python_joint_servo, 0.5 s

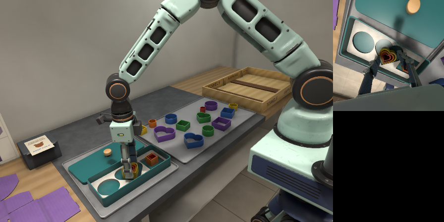R joints -24 44 23 98 -23 43 16, 419 337 46, 0 -1 -100, 68 -73 0, 62. Torso joints 400. Base. Camera -110 632 535, 67 -60 -44, -68 -73 -6
arm.servo_j([-0.422, 0.766, 0.397, 1.716, -0.407, 0.749, 0.272])
arm.gripper.move(0.062)
torso.move(0.400)
base.move(0.000, 0.000, 0.000)

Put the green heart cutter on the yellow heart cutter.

arm.servo_j([-0.325, 0.600, 0.374, 1.824, -0.299, 0.778, 0.360])
arm.gripper.move(0.075)
